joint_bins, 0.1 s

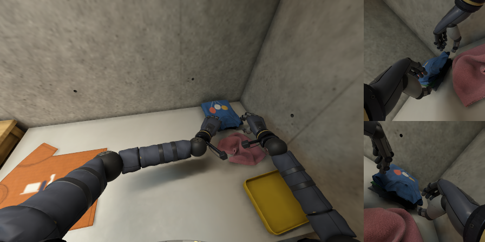R joints 2 36 -9 100 16 -24 20, 600 -321 82, 58 5 -81, 81 8 58, 34, tips 15 22 124, 21 72 125, 4 71 125, -12 72 121, -28 74 110. L joints 48 5 -83 82 -23 -46 73, 575 -167 81, 55 -23 -80, -65 48 -58, 34, tips 15 -22 124, 21 -72 126, 4 -71 126, -13 -72 122, -27 -74 109. Torso joints 717. Base. Head 0 49. Camera 128 0 646, 66 0 -75, 0 -100 0

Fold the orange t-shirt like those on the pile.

129 129 128 135 128 117 129 90 128 128 128 128 128 128 128 128 128 128 128 128 128 128 128 131 133 128 138 139 123 121 91 128 128 128 128 128 128 128 128 128 128 128 128 128 128 128 128 128 128 128 128 128
